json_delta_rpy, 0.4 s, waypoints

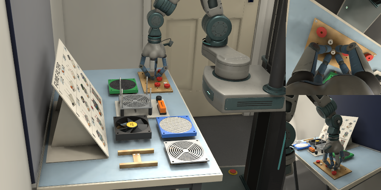R 368 -166 26, 0 0 -100, 23 97 0, 23, tips 0 -21 157, 21 0 157, 0 21 157, -21 0 157. Base. Camera 564 1417 696, -8 -90 -44, -100 9 1

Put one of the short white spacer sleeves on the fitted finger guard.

{"arm": {"position": {"x": -0.6, "y": -0.8, "z": -3.1}, "rotation": {"roll": 0.0, "pitch": -0.1, "yaw": 0.0}, "grip": 0.10, "thumb": {"thumb_x": 0.0, "thumb_y": 4.1, "thumb_z": -0.1}, "index": {"index_x": -4.0, "index_y": 0.0, "index_z": -0.1}, "middle": {"middle_x": 0.0, "middle_y": -5.0, "middle_z": 0.0}, "ring": {"ring_x": 5.0, "ring_y": 0.0, "ring_z": 0.0}}}
